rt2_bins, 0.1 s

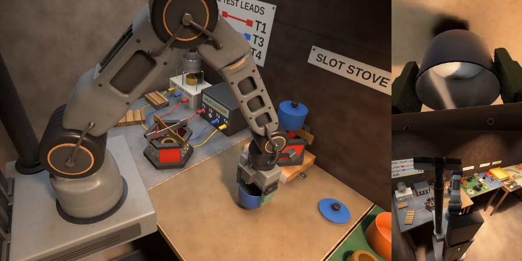R 455 -105 925, -1 0 -100, 14 -99 0, 79. Base. Camera 88 -449 1485, 36 70 -62, 90 -43 4

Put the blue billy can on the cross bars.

0 122 141 141 128 128 127 66 128 128 128
